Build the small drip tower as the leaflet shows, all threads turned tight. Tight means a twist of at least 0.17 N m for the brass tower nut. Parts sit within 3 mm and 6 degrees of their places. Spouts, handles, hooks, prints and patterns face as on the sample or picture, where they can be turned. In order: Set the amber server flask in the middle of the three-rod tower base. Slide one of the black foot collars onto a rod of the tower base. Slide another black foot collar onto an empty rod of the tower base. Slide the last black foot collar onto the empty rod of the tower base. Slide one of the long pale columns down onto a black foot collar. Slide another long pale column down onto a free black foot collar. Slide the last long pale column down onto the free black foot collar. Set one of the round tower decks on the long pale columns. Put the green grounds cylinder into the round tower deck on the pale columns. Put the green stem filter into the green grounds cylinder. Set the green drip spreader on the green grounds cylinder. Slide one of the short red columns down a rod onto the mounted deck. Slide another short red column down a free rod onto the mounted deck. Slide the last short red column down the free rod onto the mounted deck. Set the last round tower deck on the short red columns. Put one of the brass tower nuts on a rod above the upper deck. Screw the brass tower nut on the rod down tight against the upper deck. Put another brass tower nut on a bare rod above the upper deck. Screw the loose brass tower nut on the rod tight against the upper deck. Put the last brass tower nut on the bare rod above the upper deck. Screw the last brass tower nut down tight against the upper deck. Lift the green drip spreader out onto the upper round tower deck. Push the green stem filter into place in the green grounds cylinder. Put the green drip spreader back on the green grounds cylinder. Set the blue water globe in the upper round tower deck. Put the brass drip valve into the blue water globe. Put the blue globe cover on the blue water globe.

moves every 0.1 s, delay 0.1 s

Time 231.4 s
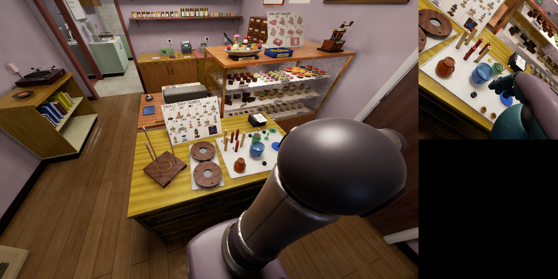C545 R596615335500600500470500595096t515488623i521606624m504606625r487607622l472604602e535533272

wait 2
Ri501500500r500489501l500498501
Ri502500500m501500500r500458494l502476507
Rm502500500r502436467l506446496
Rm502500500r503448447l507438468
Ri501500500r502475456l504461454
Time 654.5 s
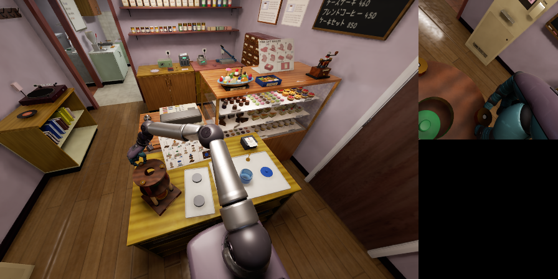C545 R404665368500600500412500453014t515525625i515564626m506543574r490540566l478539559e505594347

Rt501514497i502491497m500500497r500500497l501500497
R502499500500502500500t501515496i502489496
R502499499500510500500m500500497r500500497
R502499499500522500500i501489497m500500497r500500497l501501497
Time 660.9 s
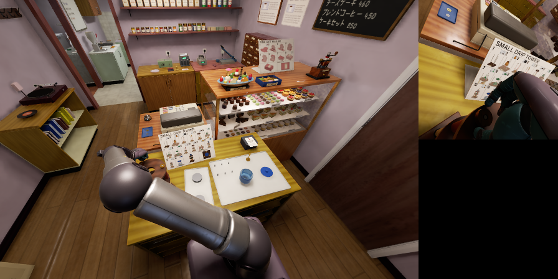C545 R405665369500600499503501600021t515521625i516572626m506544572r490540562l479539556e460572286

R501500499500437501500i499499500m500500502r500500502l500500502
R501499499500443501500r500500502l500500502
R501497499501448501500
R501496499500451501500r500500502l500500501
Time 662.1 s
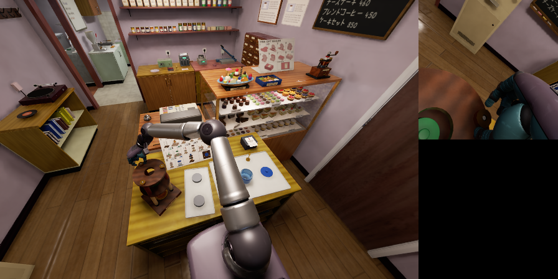C545 R404665368500600501406501465021t515522625i515572626m506543574r491540566l478539559e507587345

hold
hold
hold
hold
hold
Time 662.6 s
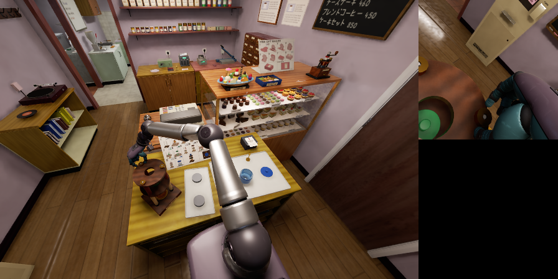C545 R404665368500600500412500452021t515522625i515572626m506543574r491540566l478539559e505593347

R502499499
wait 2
R502499499
Rt500506500i500494500
hold
Ri500494500
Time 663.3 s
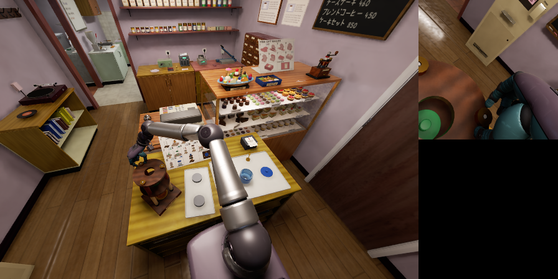C545 R405666368500600500412500452017t515524625i515569626m506543574r491540566l478539559e505593347

R502499499t500500499i500494500
Rt500499500i501494500
Rt500504499i500496499
Rt501509499i501494498m500500498r500501498l501501498
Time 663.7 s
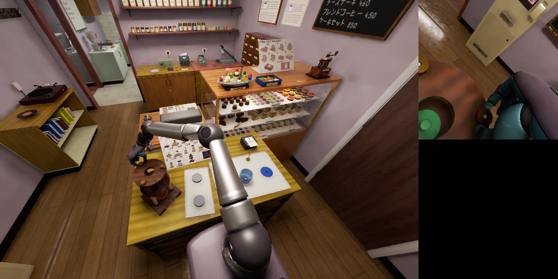C545 R405666368500600500412500452014t515525624i515565626m506544574r491540566l478539559e505593347

Rm500500497r500500497
R502499500500504500500i501494498l501500497
R502499499500514500500i501493498m500500497r500500497l500500498
R502499499500527500500m500500497r500500497l500500498
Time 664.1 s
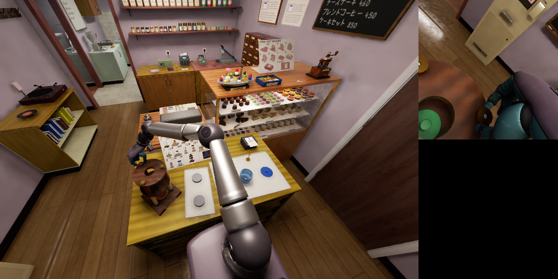C545 R405666368500600500411500454012t515527625i515565626m506544571r491540563l479539557e505593347

R501499499500541500500m500500497l500501498
R501499499500550500500m500500497r499501498
R501500499500555500500
R502500498500555500500
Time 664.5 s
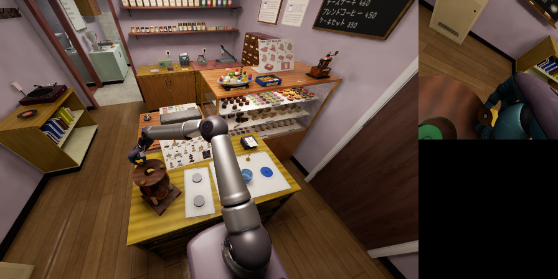C545 R404666368501600500400501499012t515527625i515565625m506544568r490540560l479540554e508581343

R502500499501553500500
R502500499501550500500
R502499499501548500500
R502499500501547500500
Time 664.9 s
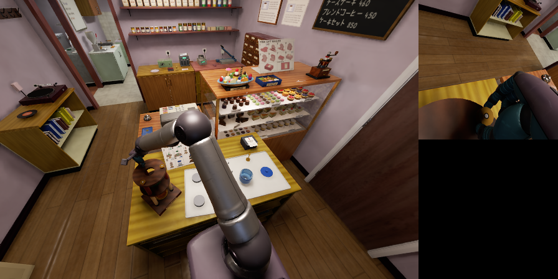C545 R405666369501600499422501562012t514527625i515565625m506544567r490541560l479540554e487560315

R502498500501546500500
R501498499501545500500
R501498499501544500500
R501498499501543499500
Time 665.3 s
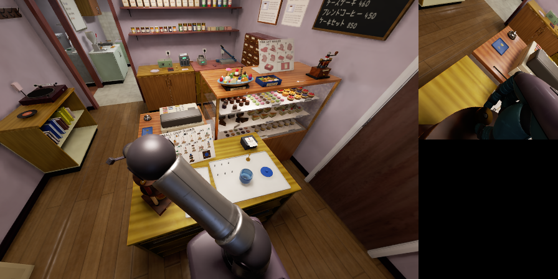C545 R405666369500600499464501593012t515527625i515565625m506544567r490541560l479540554e469563292

R501498499501541499500
R501498499501539499500
R501499498501537500500
R501499498501536500500
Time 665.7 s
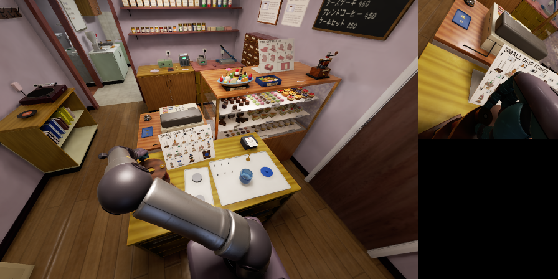C545 R405666369500600500510500599012t515527625i515565625m506544567r490541560l479540554e459573283

R501499498500534500500
R501499499500532500500
R501499499500530500500
R501499499500528500500
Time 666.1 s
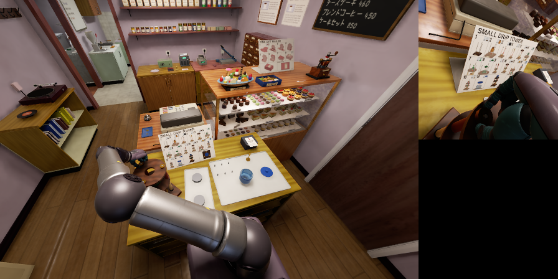C545 R405666369500600500543500590012t515527625i515565625m506544567r490541560l479540554e455580283

R501499499500527500500
R501499499499525500500t502506499i500494499m500500499r500501499l500500499
R501499499499523500500t501502500i500498500m500500499
R502498498499519500500t500499500i500501500m500500501r500499500l500500501
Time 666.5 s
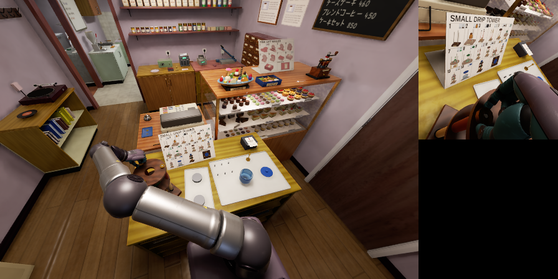C545 R405666369500600500571500570012t514527625i515566626m506544566r490541559l478540554e451591290

R502498499500504500500t500496500i500502500m500500501r500499501l500500501
R502498499500485500500t500495500i500504500
R502498499500471500500t501495500i500505500m500500502r500500502l500500502
R502499498500466500500t501497500m500500505
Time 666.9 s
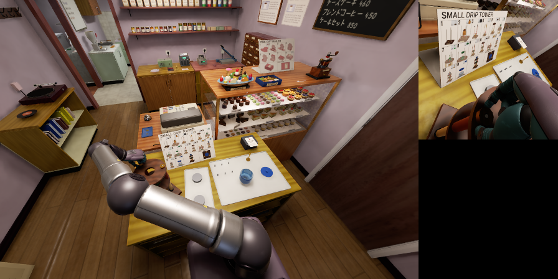C545 R405666369500600500570500572018t514523625i515569626m506544567r490540560l478540555e452591290

R503500498502472503500i500502499m500500505r500500502
R503500499504481506500t501500500m500499504r500500502l500500502
R504500499506487511500m500500502r500500502
R504499499507489515500m500500502r500500502
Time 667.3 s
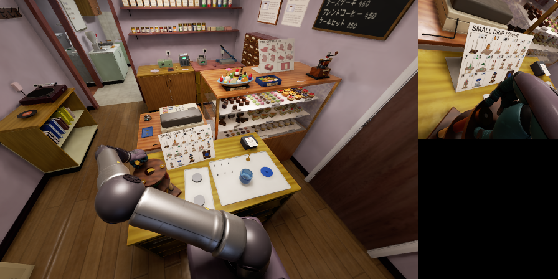C545 R405666369494600503543500590021t515521625i515572625m506543573r490540563l478540557e455579281

R505499498508489518500r500500502l501500501
R506499498508489520500r500500502
R506500498507488520500r500500502
R505500499506488520500l500499501
